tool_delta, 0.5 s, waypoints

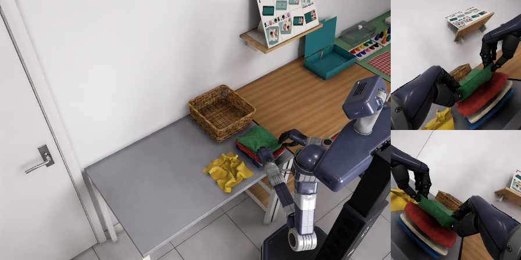R 457 1477 1302, -64 72 28, -61 -69 39, 3, tips 15 34 125, 22 53 126, 4 52 127, -13 48 122, -27 49 110. L 355 1478 1226, -8 71 70, 19 70 -69, 3, tips 17 -34 125, 23 -52 126, 4 -52 127, -12 -47 122, -28 -49 109. Base. Camera 2389, 0 73 69, 100 0 0

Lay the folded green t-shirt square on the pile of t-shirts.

R502490501501500500497t501519493i498486495m500493496r500499500l500500500 L502510501498500500497t500479493i497513495m501508496r500499500l500500500 B500500500
